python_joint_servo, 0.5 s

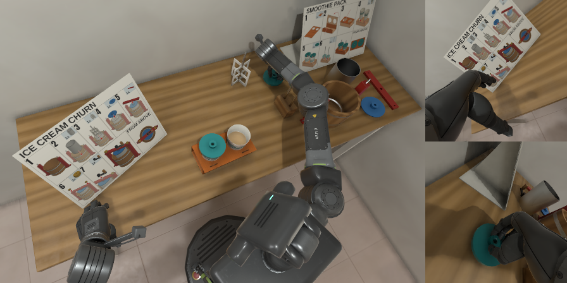R joints 107 46 -122 39 -103 85 -77, 561 -632 33, 0 0 -100, -32 -95 0, 18, tips 15 32 123, 22 65 125, 4 65 125, -13 60 122, -27 62 109. L joints 97 81 -56 136 87 -87 45, 380 282 195, 0 0 -100, -99 17 0, 96, tips 15 12 123, 21 -104 125, 4 -106 125, -13 -107 121, -28 -104 102. Torso joints 189. Base. Camera 170 149 949, 29 -32 -90, -62 -78 8
right.servo_j([1.859, 0.810, -2.125, 0.674, -1.796, 1.484, -1.349])
right.gripper.move(0.018)
right.move_thumb(0.015, 0.032, 0.123)
right.move_index(0.022, 0.065, 0.125)
right.move_middle(0.004, 0.065, 0.125)
right.move_ring(-0.013, 0.060, 0.122)
right.move_little(-0.027, 0.062, 0.109)
left.servo_j([1.697, 1.417, -0.978, 2.375, 1.514, -1.510, 0.791])
left.gripper.move(0.096)
left.move_thumb(0.015, 0.012, 0.123)
left.move_index(0.021, -0.104, 0.125)
left.move_middle(0.004, -0.106, 0.125)
left.move_ring(-0.013, -0.107, 0.121)
left.move_little(-0.028, -0.104, 0.102)
torso.move(0.189)
base.move(0.000, 0.000, 0.000)

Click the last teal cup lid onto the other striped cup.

right.servo_j([2.099, 0.895, -2.132, 0.898, -1.870, 1.612, -1.424])
right.gripper.move(0.004)
right.move_thumb(0.017, 0.058, 0.112)
right.move_index(0.021, 0.046, 0.118)
right.move_middle(0.004, 0.055, 0.121)
right.move_little(-0.027, 0.061, 0.109)
left.servo_j([1.697, 1.418, -0.978, 2.376, 1.514, -1.510, 0.791])
left.move_index(0.021, -0.106, 0.125)
